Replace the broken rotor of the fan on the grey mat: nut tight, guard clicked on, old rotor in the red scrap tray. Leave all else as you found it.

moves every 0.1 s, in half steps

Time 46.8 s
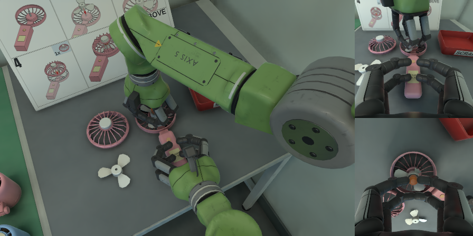C558 R485644343500600501592500460012t518485630i518513631m482506629r482494629e543567295 L499640320465544583592500539008t518512630i518488631m482488631r482512631e492577207

R517500499498374499500
R518502501498374499500
R519502506500374500500
R518502510500372500500
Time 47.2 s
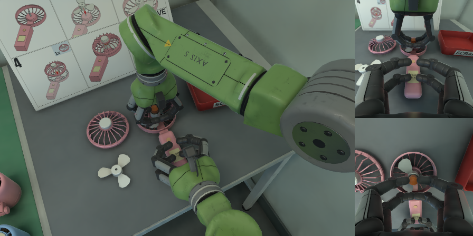C558 R489644343500600501588500547012t518485630i518513631m482506629r482494629e545567293 L499640320465544583592500539008t518512630i518488631m482488631r482512631e492577207

R515500513500374500500
R512500514498374499500
R508500515500392500500
R505498510500438500500
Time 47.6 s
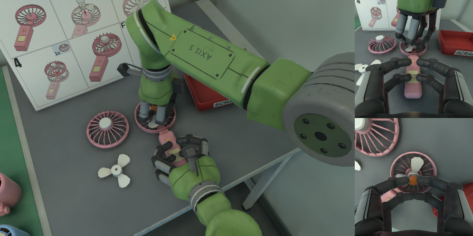C558 R491644346499600500527500596012t518485630i518513631m482506629r482494629e546565294 L499640320465544583592500539008t518512630i518488631m482488631r482512631e492577207

R503494505
R501490503m500490495r500510495
R500490500500500500500t500504498i500490495m500493497r500507497
R500490500t500503498i500492496m500495498r500505498
